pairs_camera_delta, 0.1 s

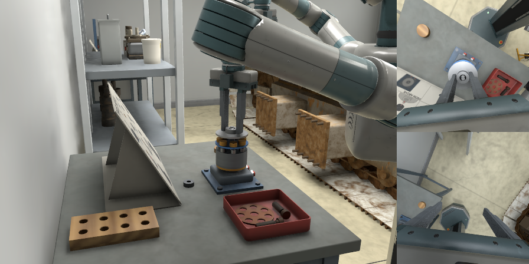R 256 -335 1532, 0 96 30, 82 -17 55, 128. L 97 -12 1060, 0 96 29, 81 17 -57, 38. Base. Camera 470, -1 -95 -30

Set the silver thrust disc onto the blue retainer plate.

R: position x=+0 y=+0 z=+0 | L: position x=+0 y=+9 z=+3 rotation rx=+0.1 ry=+0.0 rz=+0.1 grip=-11 | base forward=+0 left=+0 turn_left=+0.0
